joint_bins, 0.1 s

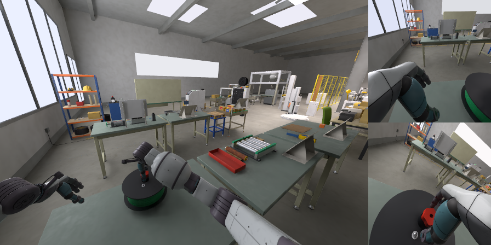R joints 64 17 -48 84 22 -86 46, 837 -34 181, -1 -1 -100, 100 -8 -1, 47, tips 22 13 153, 22 106 154, 9 55 93. L joints 55 56 -45 105 47 -59 72, 760 275 222, 17 -46 -87, -94 -35 0, 75, tips 22 -11 153, 29 -106 154, 6 -106 155. Torso joints 554. Base. Camera 137 -33 739, 89 -35 -30, -36 -93 0

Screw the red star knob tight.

128 128 128 127 128 129 128 98 128 128 128 128 128 128 128 128 128 128 128 128 127 128 128 128 160 128 128 128 128 128 128 128 128 128 128 128 128 128
